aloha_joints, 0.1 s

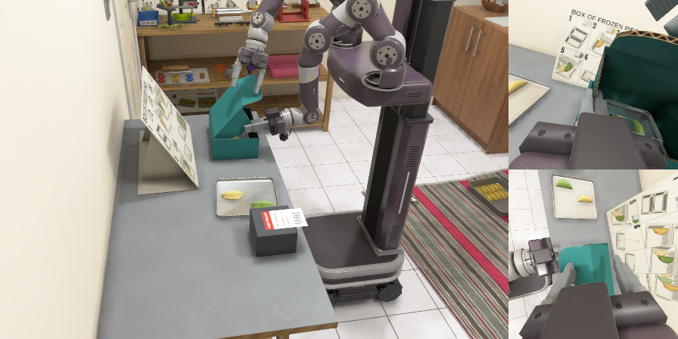R joints -24 36 -3 113 -110 -16 44, 488 65 248, 32 42 -85, 94 0 35, 71. L joints -25 36 84 65 29 -87 6, 487 110 118, 99 8 -13, 9 -99 7, 6. Torso joints 778. Base. Camera 706 1503 888, -14 -82 -56, -99 17 1
[-0.440, 0.631, 1.458, 1.135, 0.514, -1.515, 0.109, 0.06, -0.423, 0.630, -0.053, 1.968, -1.926, -0.272, 0.776, 0.76, 0.778, 0.000, 0.000, 0.000]

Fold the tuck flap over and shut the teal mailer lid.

[-0.439, 0.624, 1.455, 1.140, 0.517, -1.508, 0.107, 0.00, -0.408, 0.724, -0.087, 1.923, -2.112, -0.349, 0.981, 0.77, 0.778, 0.000, 0.000, 0.000]
